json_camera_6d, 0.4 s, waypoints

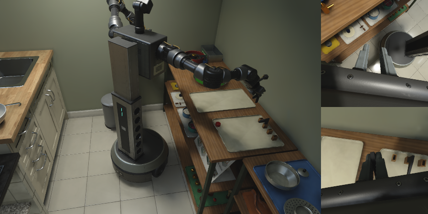R 659 -84 1512, 54 39 74, 53 53 -66, 8. L -92 -547 2098, 47 87 15, -65 46 -60, 24. Base. Camera 1061, 2 -79 -62
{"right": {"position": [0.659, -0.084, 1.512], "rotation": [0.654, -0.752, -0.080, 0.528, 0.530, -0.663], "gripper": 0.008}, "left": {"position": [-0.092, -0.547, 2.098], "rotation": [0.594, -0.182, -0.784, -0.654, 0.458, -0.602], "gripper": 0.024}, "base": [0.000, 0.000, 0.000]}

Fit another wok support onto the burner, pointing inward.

{"right": {"position": [0.659, -0.085, 1.513], "rotation": [0.654, -0.752, -0.080, 0.527, 0.529, -0.665], "gripper": 0.000}, "left": {"position": [-0.095, -0.548, 2.098], "rotation": [0.593, -0.184, -0.784, -0.654, 0.458, -0.602], "gripper": 0.024}, "base": [0.000, 0.000, 0.219]}
